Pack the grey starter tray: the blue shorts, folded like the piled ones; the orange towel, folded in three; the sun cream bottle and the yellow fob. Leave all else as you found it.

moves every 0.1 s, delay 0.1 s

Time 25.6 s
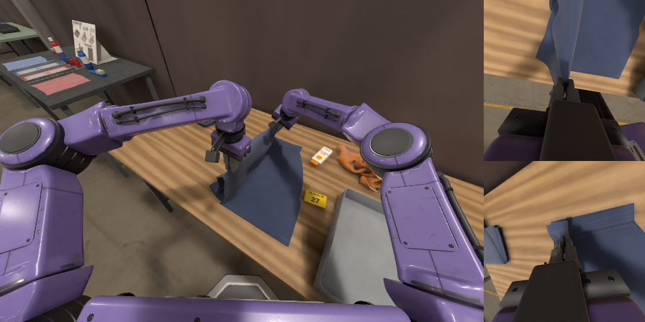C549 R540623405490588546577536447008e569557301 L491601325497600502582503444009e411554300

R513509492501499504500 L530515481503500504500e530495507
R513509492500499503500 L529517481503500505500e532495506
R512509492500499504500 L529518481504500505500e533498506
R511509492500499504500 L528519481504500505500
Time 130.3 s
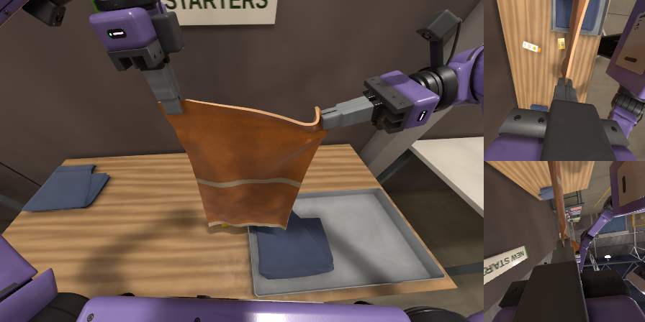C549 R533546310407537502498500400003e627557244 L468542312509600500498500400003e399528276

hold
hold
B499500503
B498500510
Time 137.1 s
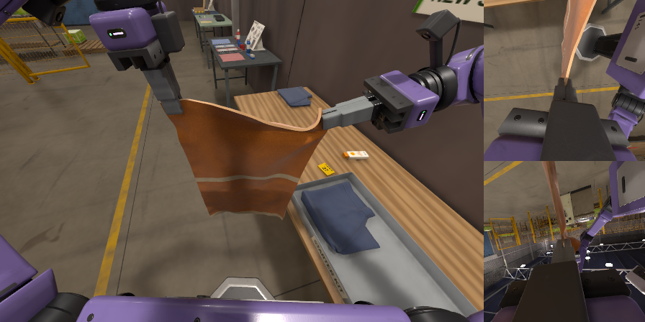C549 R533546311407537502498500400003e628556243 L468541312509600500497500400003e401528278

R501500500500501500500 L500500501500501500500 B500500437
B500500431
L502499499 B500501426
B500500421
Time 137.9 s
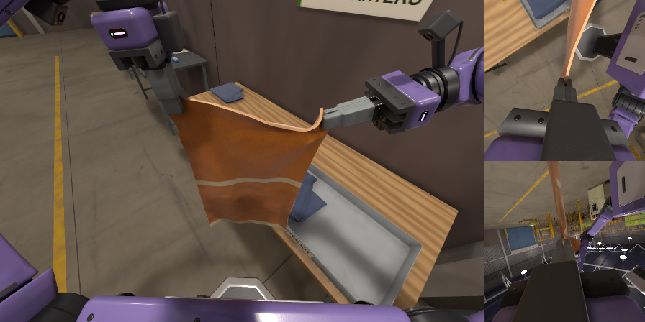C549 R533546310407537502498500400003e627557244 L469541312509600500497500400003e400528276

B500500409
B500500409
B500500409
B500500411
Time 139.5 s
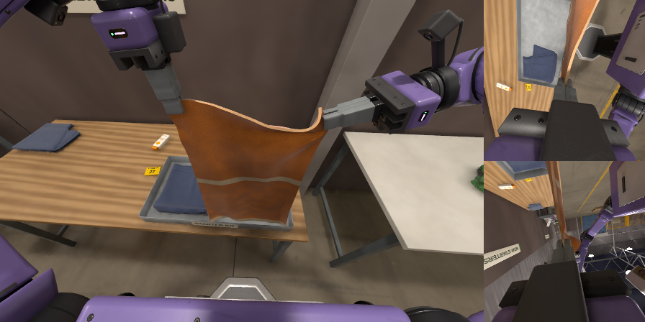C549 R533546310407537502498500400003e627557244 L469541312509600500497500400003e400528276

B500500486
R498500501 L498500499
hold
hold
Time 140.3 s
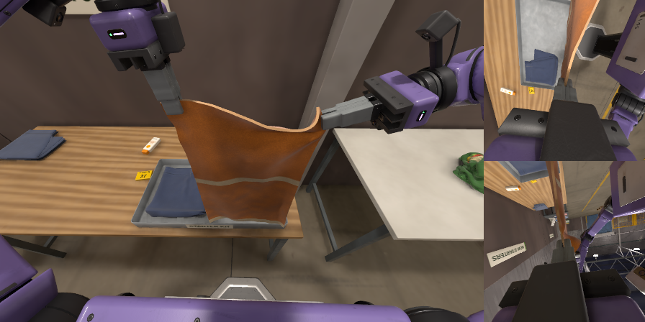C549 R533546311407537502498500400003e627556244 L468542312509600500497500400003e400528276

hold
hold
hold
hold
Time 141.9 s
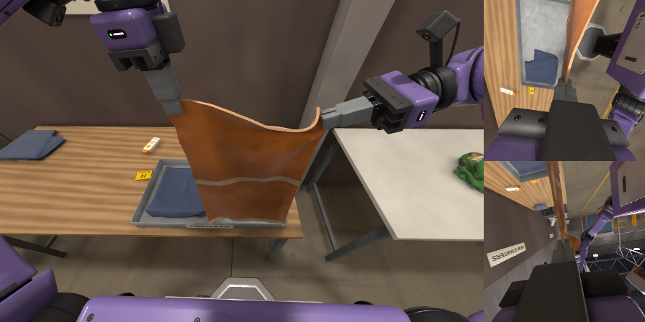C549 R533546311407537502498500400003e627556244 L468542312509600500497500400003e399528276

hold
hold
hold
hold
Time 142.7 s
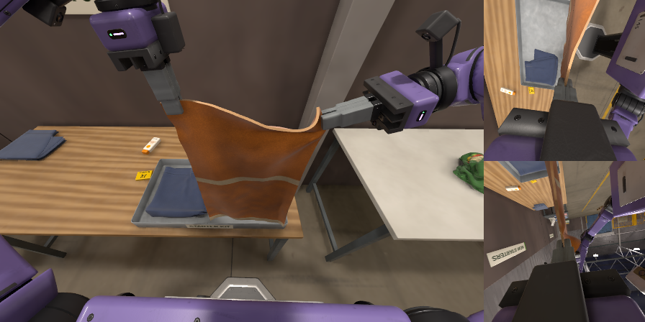C549 R533546311407537502498500400003e627556244 L468542312509600500497500400003e399528276

R501502479 L500502480
R501504473 L501504473
R501507469 L501506469
R501510468 L501510469
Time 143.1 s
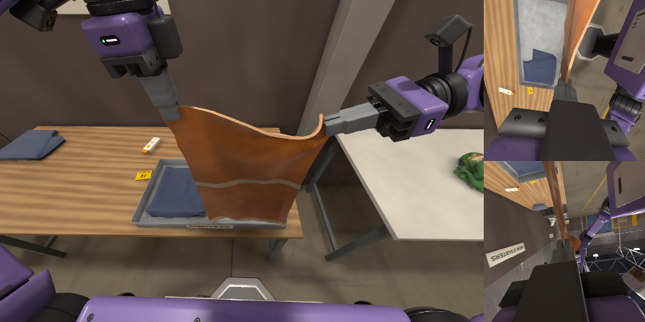C549 R533546306407537503497500400003e629560241 L468542308509600500497501400003e397528274

R501513470500500499500 L500513471499501500500e488506494
R500516472 L500518473e487508496
R500521476 L499522477e487511499
R499525480e502529486 L499525481e487511499
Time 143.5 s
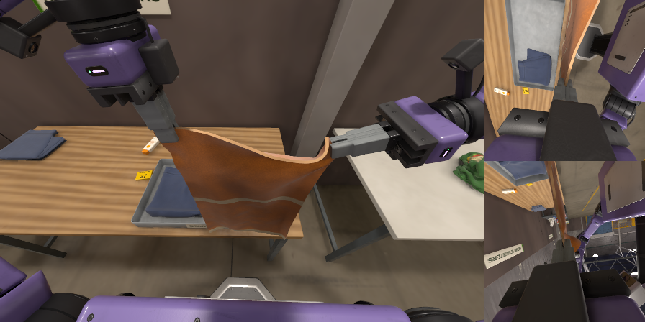C549 R533550297407537503497501400003e631570237 L468545299509600501497501400003e393529272

R500524485 L499523486e490511501
R500520491 L499519490
R500512495
L500506498
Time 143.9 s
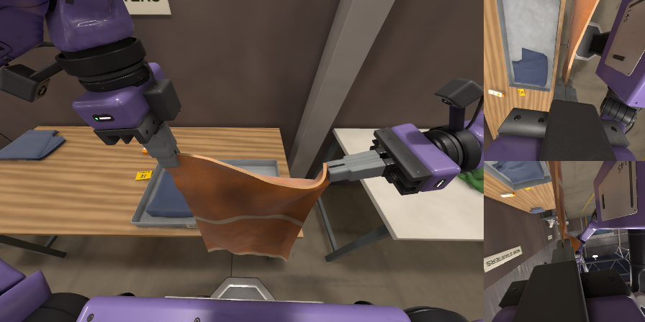C549 R533557290407537503497500400003e631579233 L468553292509600500496500400003e389533271

hold
hold
hold
hold
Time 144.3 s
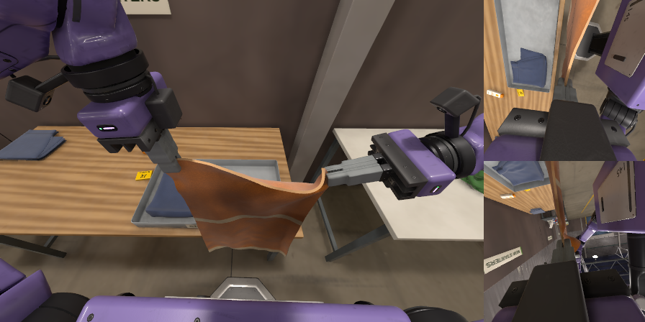C549 R533560289407538503497500400003e631580232 L468555291509600500496500400003e389534271

R500500500
R500504500e500504499 L500504500e500504500
R500512500e500512499 L500511500e500512500
R500521500e500521499 L500521500e500521500
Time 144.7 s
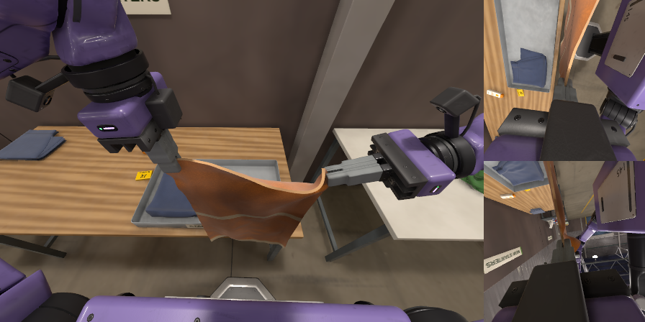C549 R533560289407538503497500400003e631580232 L468556291509600500496500400003e389534272

R500530500e500529499 L500529500e499528501
R500532500e500531498 L500533500e499530501
R500532500e500531499 L499532500e499530501
R500529500e500529499 L499529500e500528500
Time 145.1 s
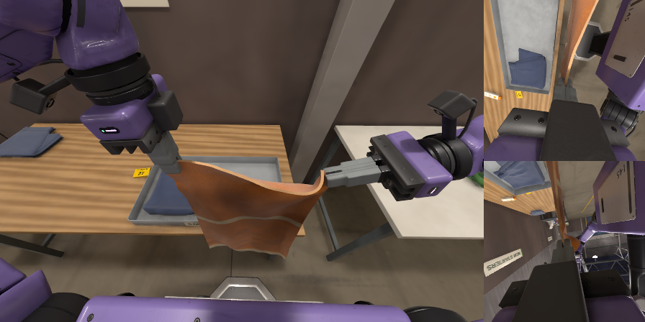C549 R533561289407538503497500400003e631581231 L468557291509600500496500400003e389534272

R500528500e500528500 L499527500e500527500
R500526500e500527500 L500526500e501526500
R500523500e500525501 L500523500e501525500
R500516500e500520502 L500517500e503521499
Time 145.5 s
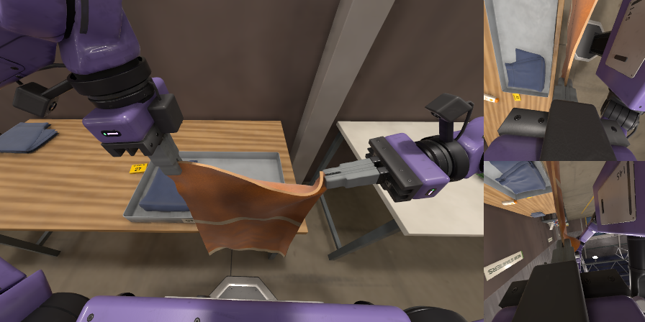C549 R533561289407538503497500400003e631582231 L468557291509600500496500400003e388535272

hold
R500503500 L500503499
hold
hold
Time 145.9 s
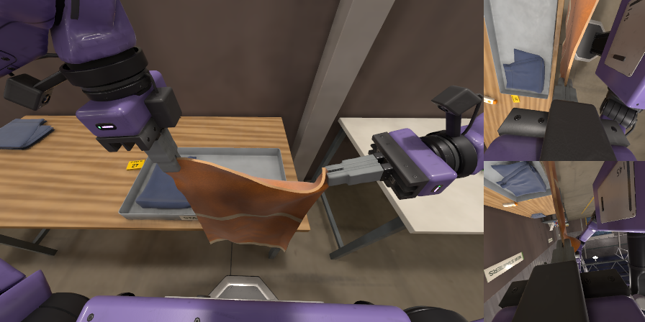C549 R533559289407538503497500400003e631580232 L468555291509600500496500400003e389533271

hold
hold
hold
hold
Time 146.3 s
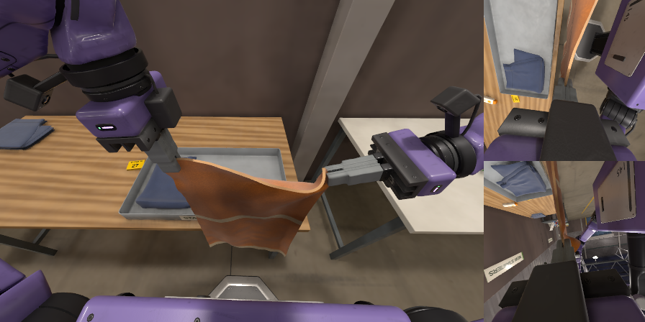C549 R533559289407538503497500400003e631580232 L468555291509600500496500400003e389534271

hold
hold
hold
hold
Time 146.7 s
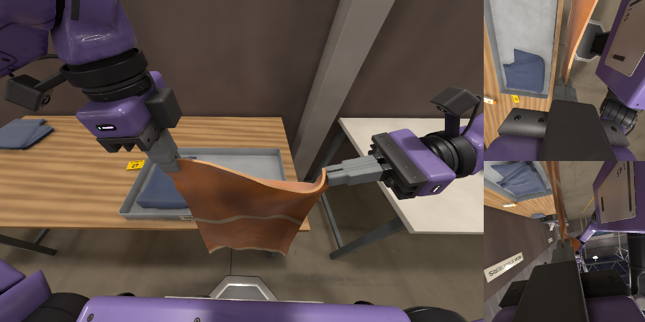C549 R533559289407538503497500400003e631580232 L468555291509600500496500400003e389534271

hold
hold
hold
hold
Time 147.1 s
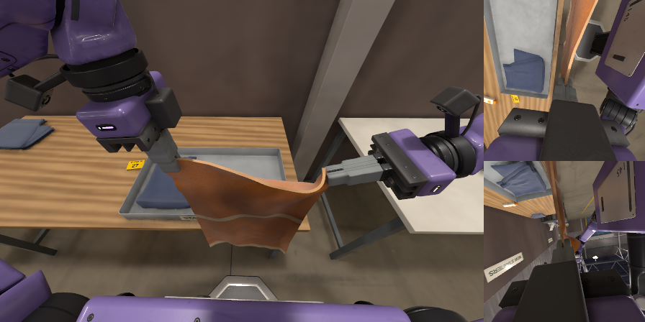C549 R533559289407538503497500400003e631580232 L468555291509600500496500400003e389534271

hold
hold
hold
hold
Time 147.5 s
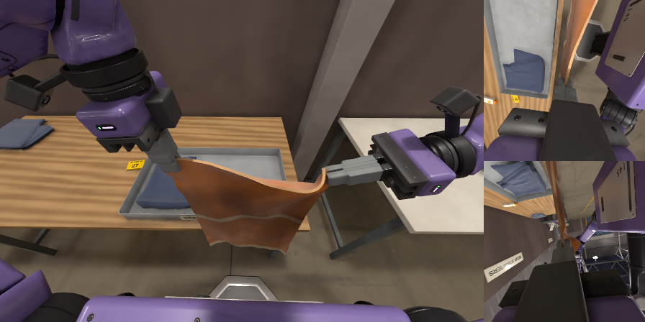C549 R533559289407538503497500400003e631580232 L468555291509600500496500400003e389534271

hold
hold
hold
hold
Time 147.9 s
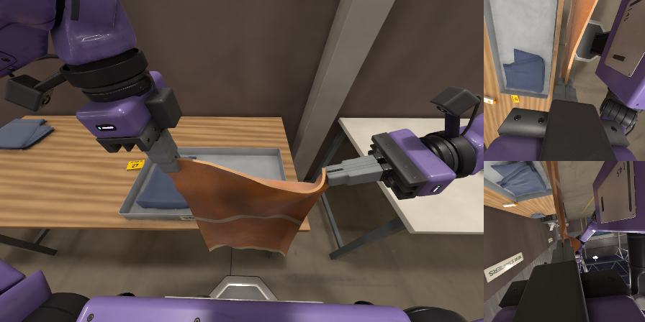C549 R533559289407538503497500400003e631580232 L468555291509600500496500400003e389534271

R500499507499501500500 L500499507499500500500
R500499515 L501499515
R501499527497501500500 L501499528498500501500
R501499536497500500500 L501500537497500501500
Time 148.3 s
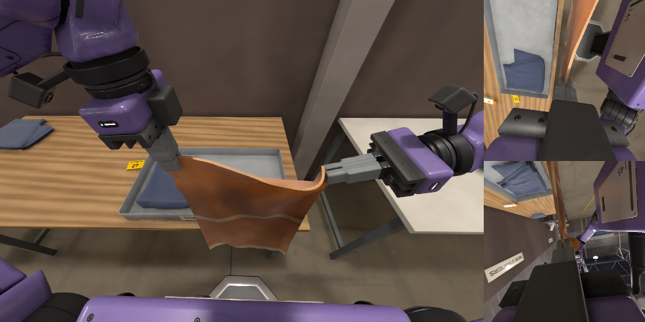C549 R533559291407538503497500400003e631579233 L468555293509600499497499400003e389533272

R501499542496500500500 L501500543496500501500e515502519
R501500544497501501500 L502500544497500500500
R501500544498501501500 L502500545498500500500
R501501544 L501501545
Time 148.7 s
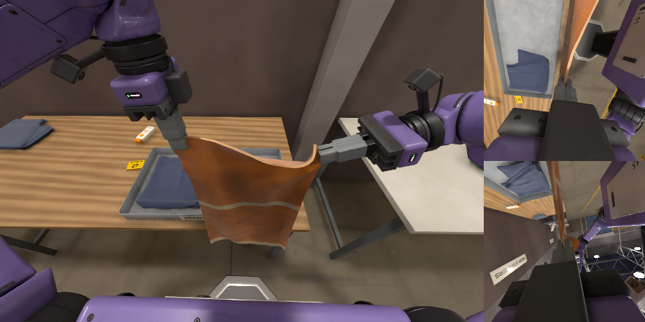C549 R533559301407538501498496400003e630569240 L469555304508600495497496400003e394534277

R501502543 L501502544
R501504543 L501505545e517507520
R501505543 L501506545e517509520
R502506543500501500500 L501507545e519510521
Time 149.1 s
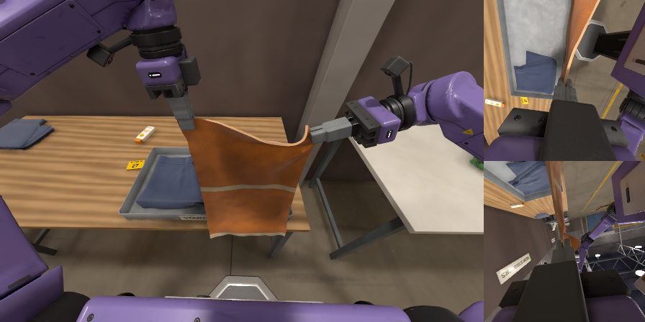C549 R534560317407537500498495400003e627560248 L469555320508600494497494400003e400534283

R502507543 L501508544
R501508543 L502509544
R501510542501501500500 L502511544502500500500
R501512542503501500500 L501513544503500500500
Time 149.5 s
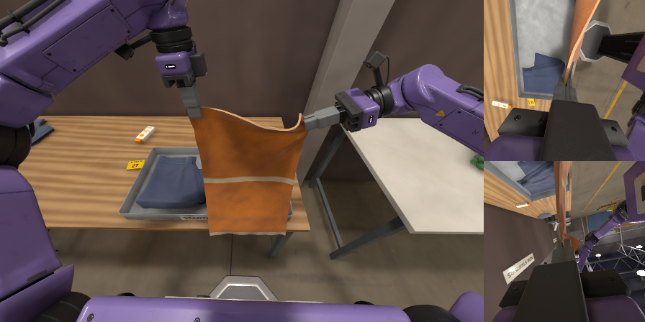C549 R535562331407537500497495400003e623554257 L470558335508599494497494400003e406537290

R501515541504501500500 L501516544505500500500e517517519
R501517541505501500500 L501518543505500500500e517520519
R501520539505501499500 L502521541506500499500
R501522538505501499500 L501524540506500499500
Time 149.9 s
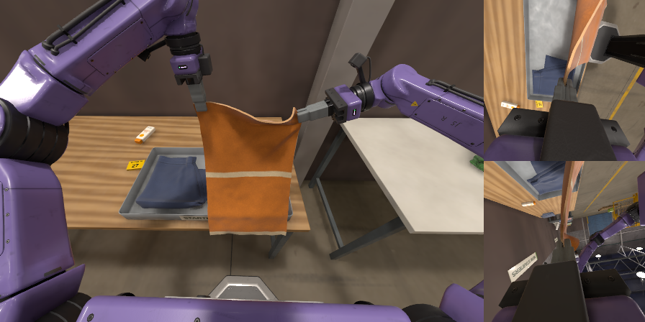C549 R535567345407537502497498400003e617552267 L470563349508600497497497400003e413542296

R501525537505501500500e485510527 L501526538506500499500
R501527536506501500500 L501527537506501500500
R501529535507501500500 L501529535507501500500
R501530533508501500500 L502531534508500500500
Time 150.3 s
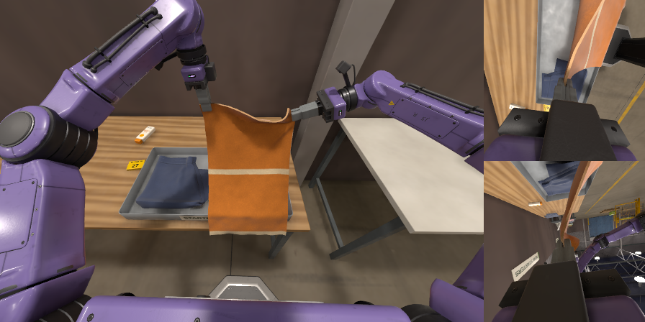C549 R535573356407538504497503400003e612554276 L471570361509600502497502400003e417549301

R501533531508500500500 L501533532509500500500e501526508
R501534528508500500500 L500533529509500499500e499526508
R501530523507500499500 L500530523508500499500
R501524517506501499500 L501524517507500500500
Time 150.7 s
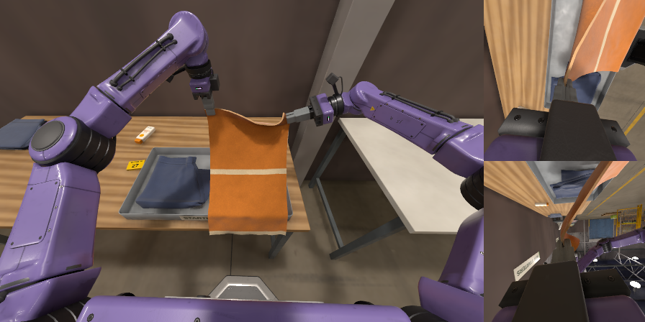C549 R536583367407537507497511401003e607559283 L471580372508599509497510401003e419556304

R500514510 L501514510505500500500
R500507504502501500500
hold
hold
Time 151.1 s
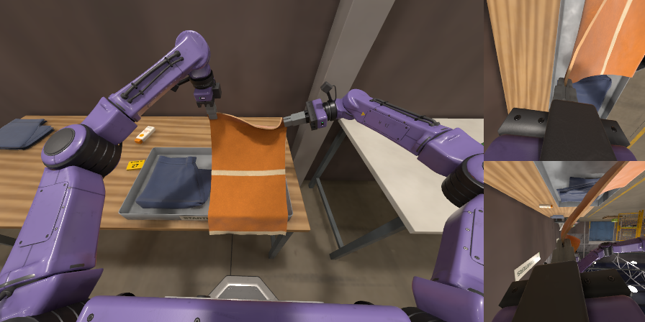C549 R536591373408537509497517401003e605562286 L471588377509598516496516401003e419560305

R500500500
L500500500
hold
hold
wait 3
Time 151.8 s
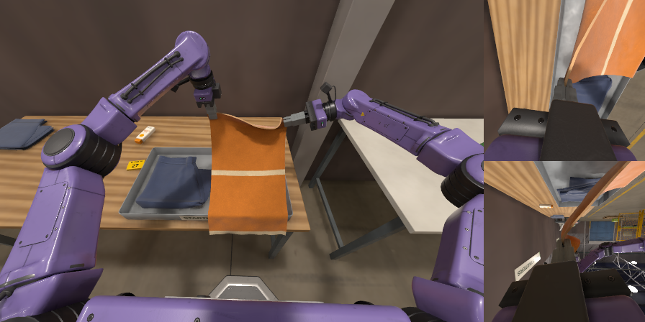C549 R536591373408537509497517402003e605562286 L471588377509598516497517401003e418561305

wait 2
R500505502501500500500 L500505501
R500511504 L500511503501500500500
R500521507502500500500 L500520505
R500527509502500500500 L500526507502500500500
R501532509 L500531507502500500500e495519502
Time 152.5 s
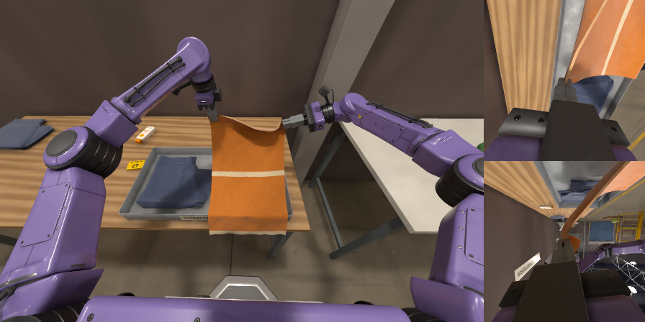C549 R536595374408537510497518402003e604563287 L471592378509598517497517402003e418562305

R501534508502500500500 L499533506503500500500
R500535505502501499500 L500534503
R500536504502501498500 L500534502
R500536502 L500535500
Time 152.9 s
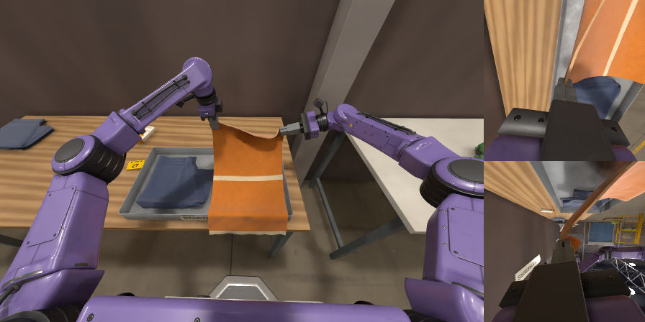C549 R536606377408537510497520402003e602568290 L471603380509598519497520402003e416568305

R500536501501501498500 L499535500e493519499
R500536501500501498500 L500536500e493520498
R500535500500501497500 L500536500e494520499
R500535499500501497500 L500535498e495519498
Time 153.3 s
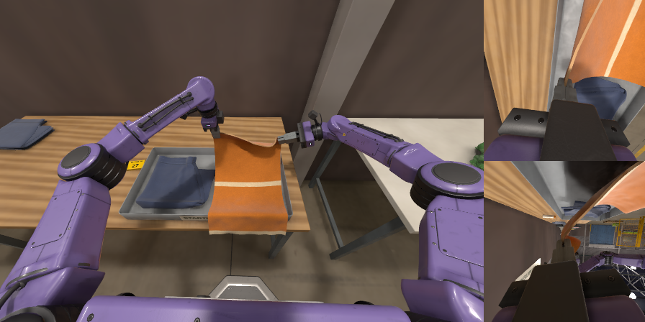C549 R536619377409539511497521402003e601573291 L471615380509598519497520402003e414574305

R501534498500501496500 L499534497
R500529497 L499529497
R500523497500500497500 L500523497
R500514498 L500513498
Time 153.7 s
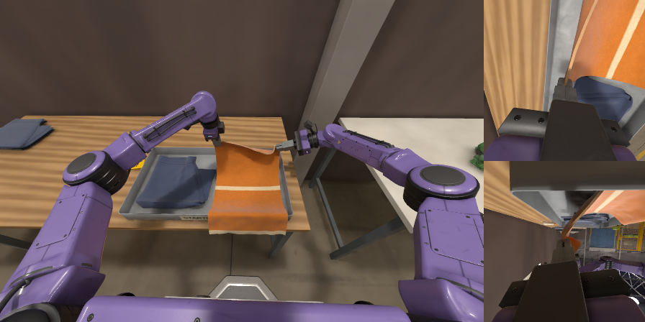C549 R536628377410542512497520402003e599577292 L471624380509598519497520402003e413579305

hold
hold
R500500499
L500500500
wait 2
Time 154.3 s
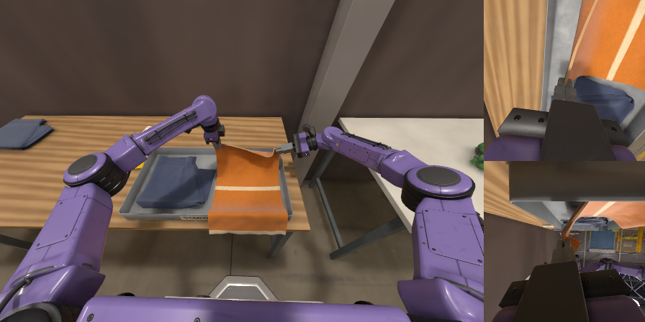C549 R536632376411543512497520402003e599578293 L471628379509598519497520402003e412580305

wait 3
R500501503502501499500 L500501503502500500500
R500503506503501497500 L500503508503500500500
R500505512505501495500 L500506514505500500500
R501506516506502493500 L500508519507500499500
R501507519507502492500 L501510521508501500500
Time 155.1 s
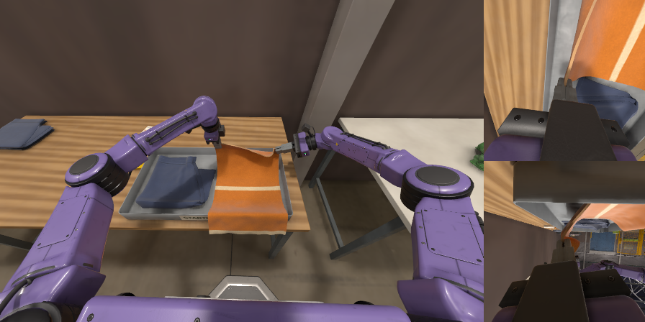C549 R536632378412545513497523403003e598578293 L471629381509597522497522402003e413581305

R500507519508503491500 L501510523509500500500
R501507520509504490500 L501509523509500500500e507508501
R500507521509504489500 L500509523509500499500e507511501
R501507522509505488500e492496505 L501508523510500499500
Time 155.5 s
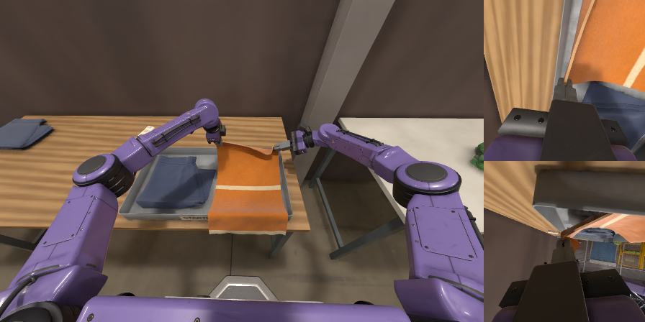C549 R536635384417552519497531405003e595577295 L472632389509595530496530405003e415582305

R500506522509505488500 L500508523510500500500
R501506519508505489500 L500507520509500500500
R501503515507504491500 L500505516507500500500
R501502509 L500503509505500500500
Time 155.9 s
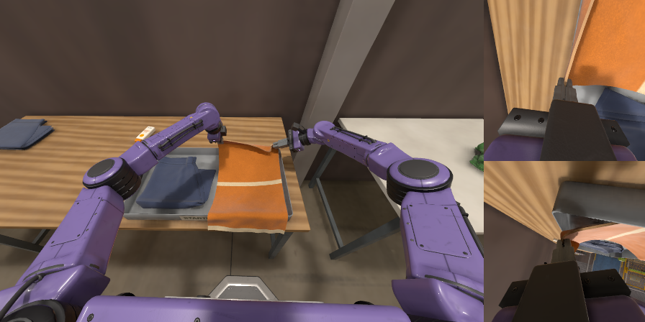C549 R536638391425560529497540409003e591576297 L472635396510591539496540408003e418586306

L500501504
hold
hold
hold
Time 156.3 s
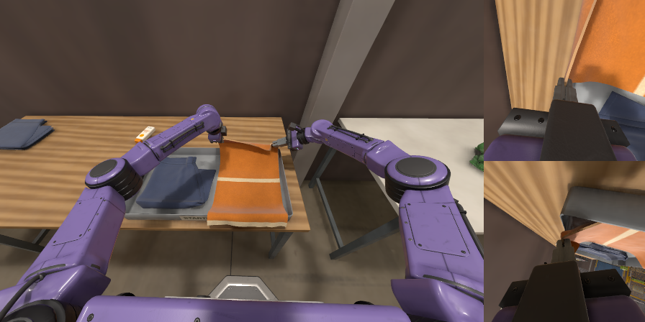C549 R537638393429562533497544410003e590576298 L472636398510590543496543410003e418586306

hold
hold
hold
hold
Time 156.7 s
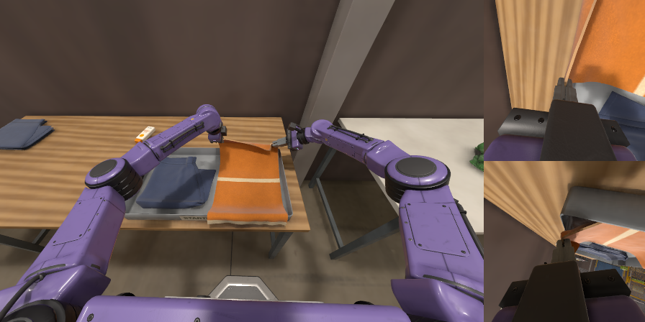C549 R537638393429562533497544410003e590576298 L472636398510590543496543410003e418586306

hold
hold
hold
hold
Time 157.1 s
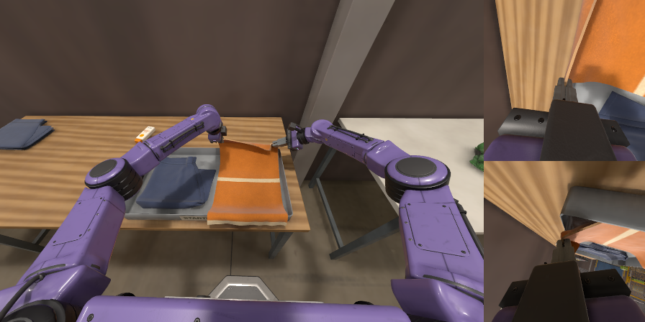C549 R537638393429562533497544410003e590576298 L472636398510590543496543410003e418586306

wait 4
R500497498498499502500 L500497497498500500500
R499495495496498506500 L500494494495500500500
R499492490492497510500 L500490489492500500500
R499490487490496514500 L500487485489500500500
R499489484487495516500 L499486482487500500500
